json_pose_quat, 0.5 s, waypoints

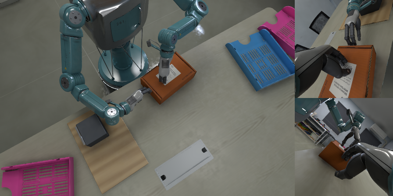R 519 -175 804, 0 58 -82, 0 82 58, 49, tips 15 15 125, 22 79 126, 4 80 125. L 507 -43 846, -6 5 -100, -77 64 8, 22, tips 15 -30 124, 21 -67 126, 4 -66 126. Base. Camera 798 -385 1744, -26 22 -94, 64 77 0
{"right": {"position": [0.519, -0.175, 0.804], "rotation": [0.001, -0.001, -0.953, -0.304], "gripper": 0.049, "thumb": [0.015, 0.015, 0.125], "index": [0.022, 0.079, 0.126], "middle": [0.004, 0.080, 0.125]}, "left": {"position": [0.507, -0.043, 0.846], "rotation": [0.017, 0.424, -0.905, -0.037], "gripper": 0.022, "thumb": [0.015, -0.030, 0.124], "index": [0.021, -0.067, 0.126], "middle": [0.004, -0.066, 0.126]}, "base": [0.000, 0.000, 0.000]}

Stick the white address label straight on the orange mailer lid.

{"right": {"position": [0.535, -0.205, 0.851], "rotation": [-0.042, -0.134, -0.944, -0.299], "gripper": 0.096, "thumb": [0.015, -0.012, 0.123], "index": [0.022, 0.106, 0.124], "middle": [0.004, 0.106, 0.125]}, "left": {"position": [0.530, 0.035, 0.892], "rotation": [-0.032, 0.445, -0.893, 0.053], "gripper": 0.081, "thumb": [0.015, 0.003, 0.124], "index": [0.021, -0.096, 0.125], "middle": [0.004, -0.096, 0.125]}}
